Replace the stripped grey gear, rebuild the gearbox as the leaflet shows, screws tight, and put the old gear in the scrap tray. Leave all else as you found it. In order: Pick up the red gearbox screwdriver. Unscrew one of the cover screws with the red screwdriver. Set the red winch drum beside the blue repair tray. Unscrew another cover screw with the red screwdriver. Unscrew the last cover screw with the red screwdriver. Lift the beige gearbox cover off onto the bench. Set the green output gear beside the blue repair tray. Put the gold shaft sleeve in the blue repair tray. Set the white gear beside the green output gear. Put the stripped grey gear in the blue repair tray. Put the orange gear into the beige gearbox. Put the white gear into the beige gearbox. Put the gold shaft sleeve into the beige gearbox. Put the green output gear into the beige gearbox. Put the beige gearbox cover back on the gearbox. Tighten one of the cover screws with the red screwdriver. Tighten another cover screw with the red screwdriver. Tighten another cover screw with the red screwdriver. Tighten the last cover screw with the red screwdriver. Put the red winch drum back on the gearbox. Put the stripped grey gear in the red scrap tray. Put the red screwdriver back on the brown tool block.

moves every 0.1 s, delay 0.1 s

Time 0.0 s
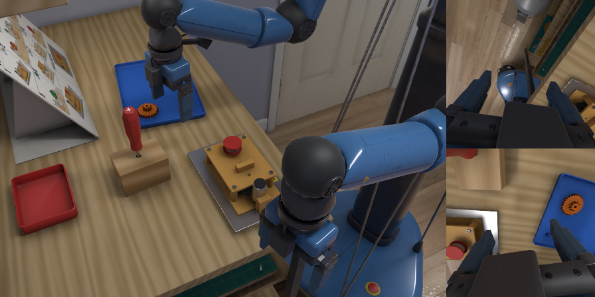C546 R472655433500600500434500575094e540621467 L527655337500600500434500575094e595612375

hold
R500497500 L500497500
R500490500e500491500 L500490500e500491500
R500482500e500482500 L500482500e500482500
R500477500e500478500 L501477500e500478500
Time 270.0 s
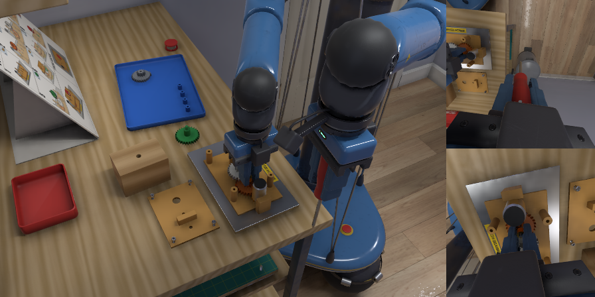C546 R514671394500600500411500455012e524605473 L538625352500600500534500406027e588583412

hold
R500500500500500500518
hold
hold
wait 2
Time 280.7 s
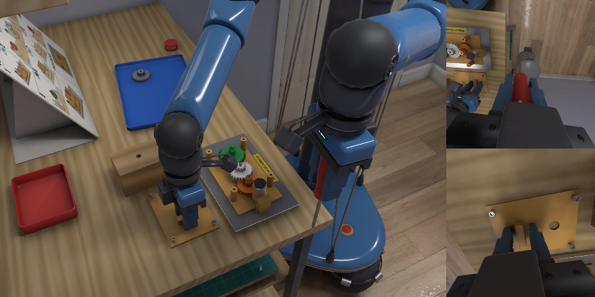C546 R482679375500600500455500589030e508589445 L538625352500600500534500406027e588583412

hold
hold
hold
R500499501
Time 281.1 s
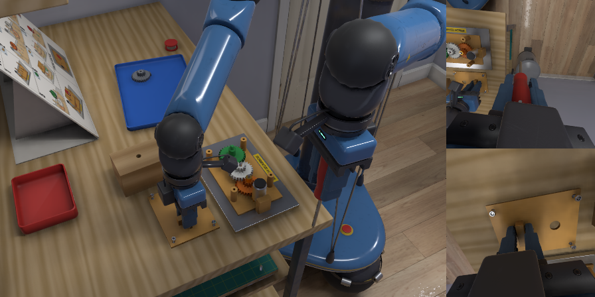C546 R482680375500600500455500589011e508589444 L538625352500600500534500406027e588583412

hold
hold
hold
hold
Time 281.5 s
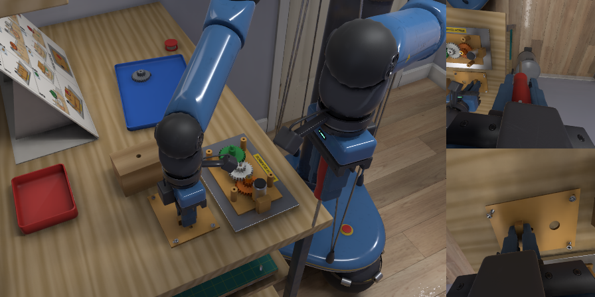C546 R482679375500600500455500589011e508589444 L538625352500600500534500406027e588583412

hold
hold
hold
R500492500
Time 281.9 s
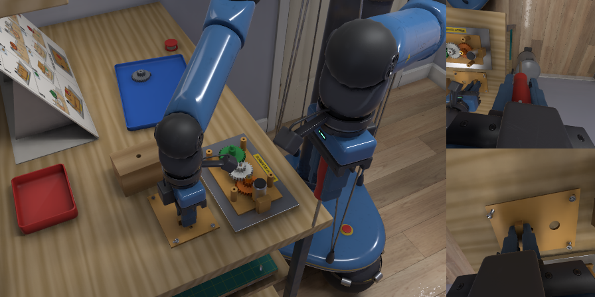C546 R482679375500600500455500589011e508589445 L538625352500600500534500406027e588583412

R500483500
R500475501
R502469502
R509468507
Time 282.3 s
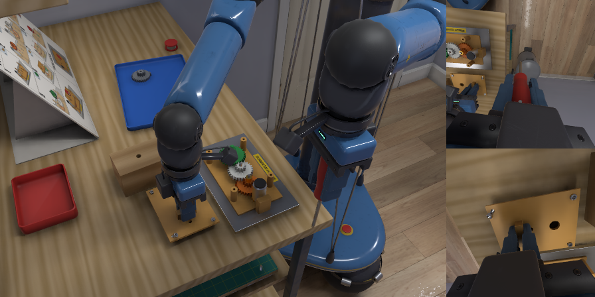C546 R482673375500600500455500589011e509592448 L538625352500600500534500406027e588583412

R520471515500501500500
R533475526
R543479535501501499500
R548482538
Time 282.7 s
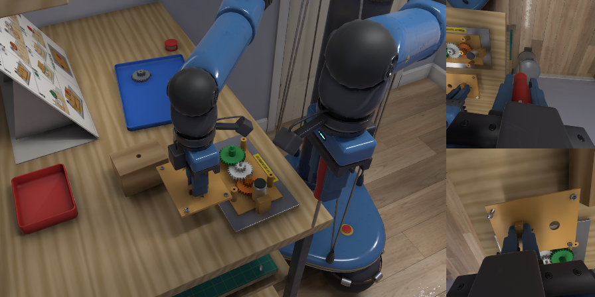C546 R491660382499600499456500590011e515599459 L538626352500600500534500406027e588583412

R545486536
R534497527500499500500
R521508516
R510513507
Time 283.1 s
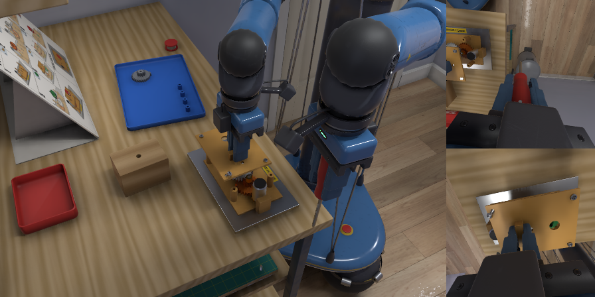C546 R509654397499600499456501590011e523606475 L538625352499600500534500406027e588583412

R503512502
R501507501
hold
hold
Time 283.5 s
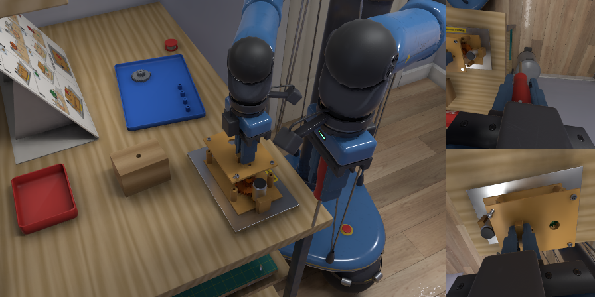C546 R511659399500600500455500590011e524607478 L538625352500600500534500406027e588583412

hold
R500499500
hold
R500499499
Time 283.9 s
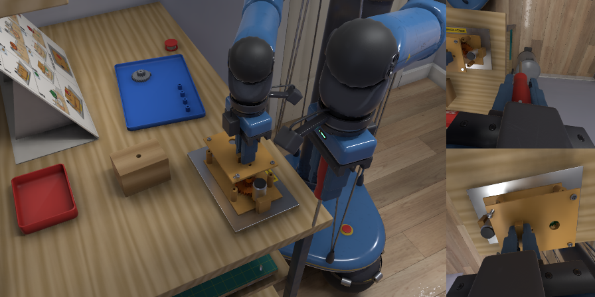C546 R512659399500600499455500589011e524606478 L538625352500600500534500406027e588583412

hold
hold
R500499501
hold
R500503501
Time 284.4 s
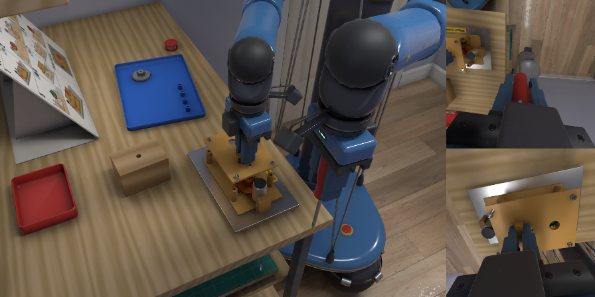C546 R512659398500600499455500589011e524606478 L538625352500600500534500406027e588583412

R500508500
R500510500
R500507500
R500504500
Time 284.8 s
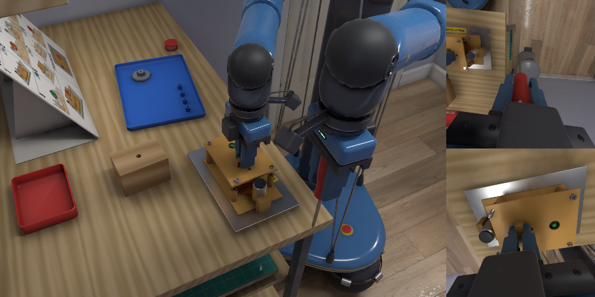C546 R511662398500600500455500590011e524606478 L538625352500600500534500406027e588583412

R500502500
hold
R501500500
hold
R501500501
R500500502
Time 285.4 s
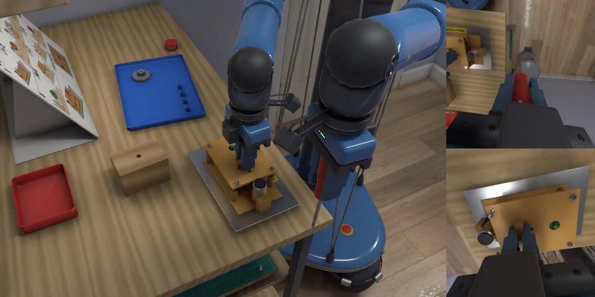C546 R512663398500600500455500589011e524606478 L538625352500600500534500406027e588583412

hold
R499500500
R500501500501499500500
R500501500
